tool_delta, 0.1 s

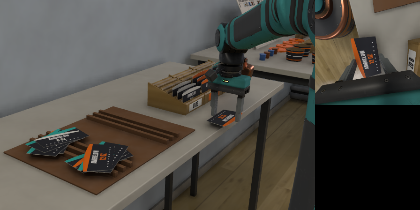R 210 409 1051, 0 100 0, -83 0 55, 65. Camera 430, 1 34 94, 100 -2 0

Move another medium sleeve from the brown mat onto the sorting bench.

R492497512500499501492
